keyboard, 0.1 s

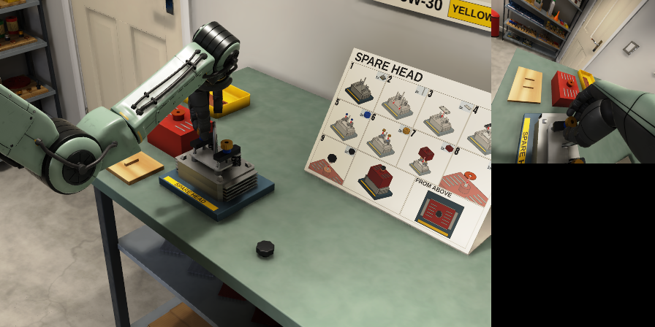R -94 644 1179, 1 100 0, -18 1 98, 22, tips 19 36 149, 31 77 150, 8 77 150, -13 48 79. Base. Camera 785, 0 53 85, 100 0 0

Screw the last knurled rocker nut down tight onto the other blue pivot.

> f1 q1 x3 index 0 2 0 middle 0 2 -1
